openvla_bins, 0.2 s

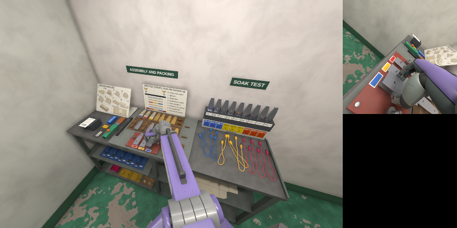R -164 215 933, -4 76 65, -95 -22 20, 37, tips 15 20 122, 24 73 123, 7 73 123, -8 28 64, -17 31 56. Base. Camera 1616, 0 -78 -62

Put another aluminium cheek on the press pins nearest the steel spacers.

128 131 130 128 128 128 61 128 128 128 128 128 128 128 128 128 128 128 128 128 128 128 128 128 128
